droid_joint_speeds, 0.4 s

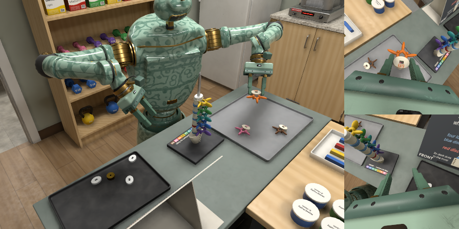R joints 137 72 -108 117 -89 68 -29, 533 -247 973, 36 50 -79, 80 -59 -1, 55. L joints 131 71 -103 131 -115 67 12, 526 223 958, 54 -35 -77, -55 -83 -1, 40. Torso joints 174. Base. Camera 1228 -463 1503, -75 32 -58, 40 91 -1

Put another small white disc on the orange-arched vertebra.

[-0.48, 0.06, -0.12, -0.71, 0.52, -0.01, -1.55, 0.50, 0.34, -1.08, 0.15, -0.25, -0.41, 0.78, 1.30, 0.72, 0.002, 0.000, 0.000, 0.000]
